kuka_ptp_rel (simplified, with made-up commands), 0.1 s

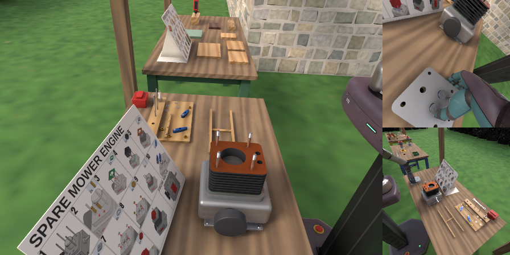R joints -82 83 -35 63 29 64 142, 335 444 40, 4 23 -97, -2 -97 -23, 73, tips 15 6 126, 21 95 126, 4 94 126, -13 92 121, -27 92 108. Torso joints 784. Base. Camera 530 558 628, 3 -81 -59, -100 -6 3

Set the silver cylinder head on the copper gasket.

PTP_REL {A1 -0.17, A2 -0.71, A3 -0.11, A4 0.60, A5 -0.14, A6 0.16, A7 -0.15}
GRIP(56.9)
